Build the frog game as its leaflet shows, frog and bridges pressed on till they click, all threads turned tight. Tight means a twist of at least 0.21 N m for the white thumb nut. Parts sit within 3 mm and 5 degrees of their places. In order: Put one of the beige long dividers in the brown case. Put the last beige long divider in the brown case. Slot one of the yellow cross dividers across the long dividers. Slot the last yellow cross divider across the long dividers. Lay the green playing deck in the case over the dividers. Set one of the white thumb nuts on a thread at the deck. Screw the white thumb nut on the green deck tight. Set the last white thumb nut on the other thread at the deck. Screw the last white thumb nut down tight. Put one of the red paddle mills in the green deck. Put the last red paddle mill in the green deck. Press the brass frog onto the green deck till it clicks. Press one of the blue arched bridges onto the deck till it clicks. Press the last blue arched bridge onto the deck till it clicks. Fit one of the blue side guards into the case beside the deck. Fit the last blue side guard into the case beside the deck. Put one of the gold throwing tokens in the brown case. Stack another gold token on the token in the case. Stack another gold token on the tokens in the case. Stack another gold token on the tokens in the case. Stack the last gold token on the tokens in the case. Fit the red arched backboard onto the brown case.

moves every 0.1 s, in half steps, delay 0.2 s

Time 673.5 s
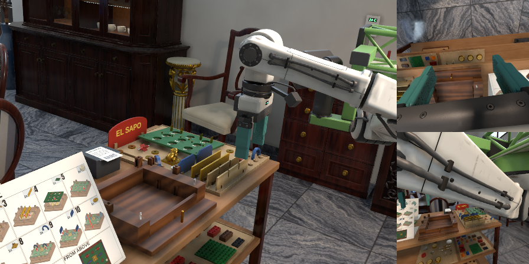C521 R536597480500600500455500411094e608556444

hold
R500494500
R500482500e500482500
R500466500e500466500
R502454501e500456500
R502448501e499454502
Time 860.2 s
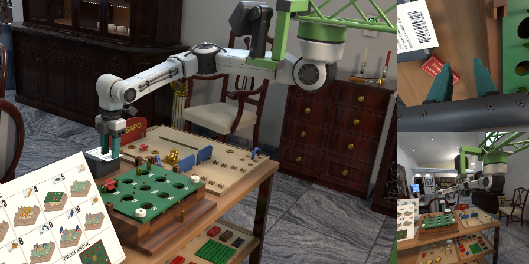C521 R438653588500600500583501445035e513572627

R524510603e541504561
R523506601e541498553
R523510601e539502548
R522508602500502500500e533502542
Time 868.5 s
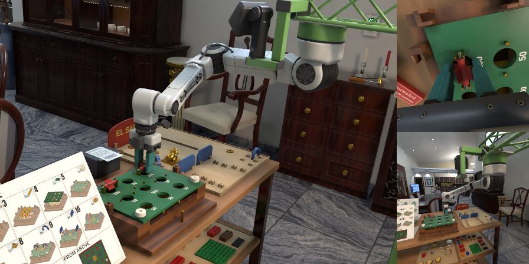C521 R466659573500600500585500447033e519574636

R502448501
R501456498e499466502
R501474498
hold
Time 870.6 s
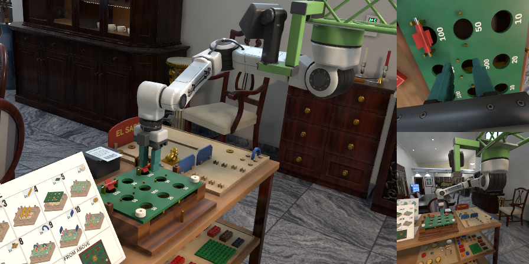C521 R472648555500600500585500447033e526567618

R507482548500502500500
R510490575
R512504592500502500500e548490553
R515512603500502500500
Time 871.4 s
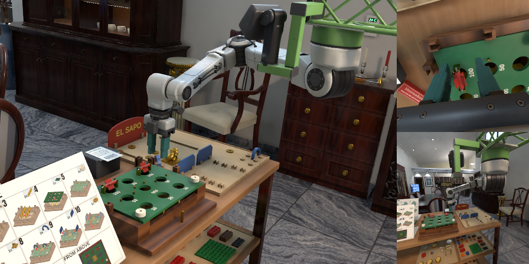C521 R477649587500600500583500444042e544566636

R514514607500502500500e554498535
R514516605500502500500
R514516605501504498500
R513514606
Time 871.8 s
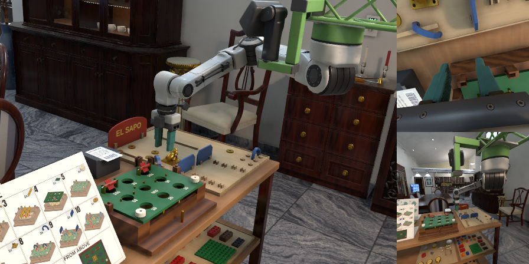C521 R480652610500600500582500443042e555566643

R514520605500504500500e537506519
R514526596
R512532583502502501500
R508538555
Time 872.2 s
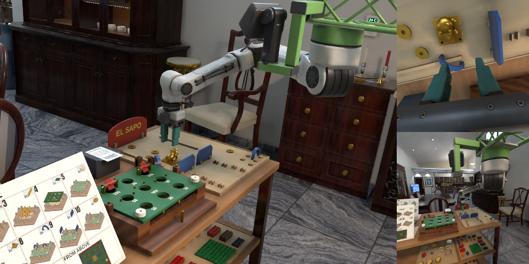C521 R484657632500600499580500440042e563569647

R504536530
R500522512
hold
hold
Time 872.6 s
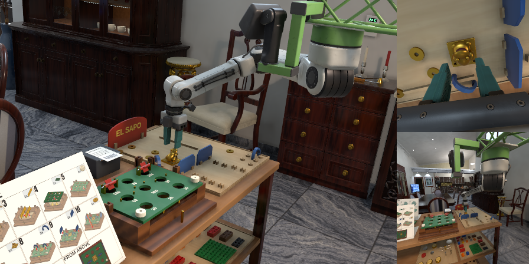C521 R485664640500600500580500440042e565574648

hold
hold
hold
R501498498
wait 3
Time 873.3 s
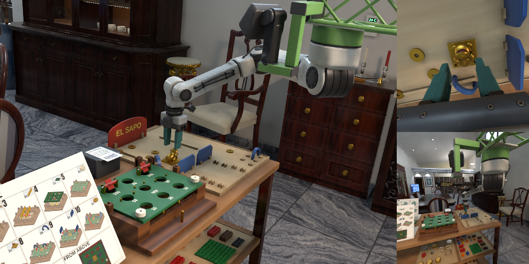C521 R485664640500600500580500440042e565574648

R501516498
R501530498e493514496
R501536498
R500532500
R500528500
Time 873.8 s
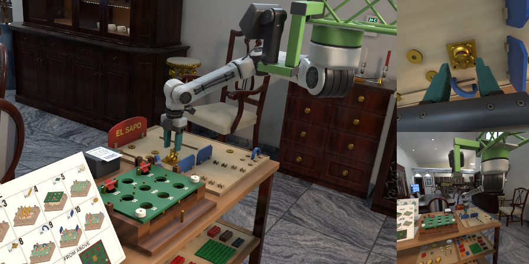C521 R485668640500600500580500440042e564576647

R500520500
hold
R501502498
R501500498500500500476
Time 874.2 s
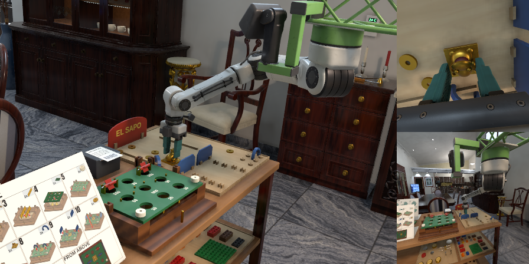C521 R485673640500600500580500440042e564579646

hold
hold
hold
hold
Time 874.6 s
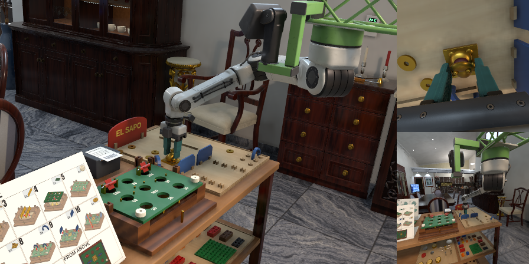C521 R485673640500600500580500440031e564579646

hold
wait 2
R500472500
R499442495500502500500e508462507
R497418482500510500500e503446506
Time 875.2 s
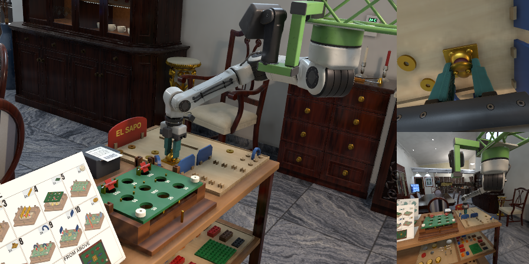C521 R485673640500600500580500440030e564579647

R494410462500518500500e502442504
R492416442500526500500e493450500
R489428427500534500500
R488448420498536499500
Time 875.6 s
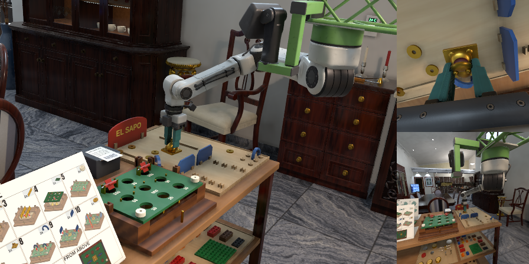C521 R484656634500600500574500433030e564567647

R488456420500536500500e470476485
R489468418500538500500e469476482
R489474418500538500500e465482480
R489478418498538499500e464492479
